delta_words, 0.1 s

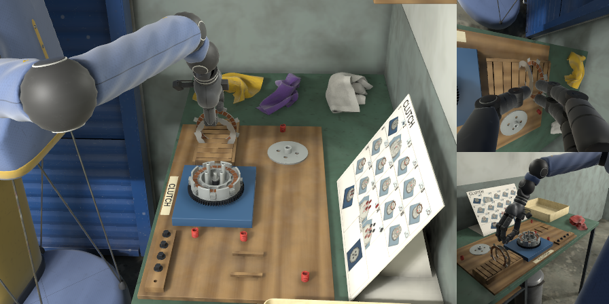R -63 852 1472, 5 85 53, 6 -53 84, 7, tips 0 -16 176, 15 14 178, -15 14 178. Base. Camera 1805, -2 56 83, 100 3 0

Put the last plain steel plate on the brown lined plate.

R right 1 down 13 away 7 close 1t500501500i500500500m500499500
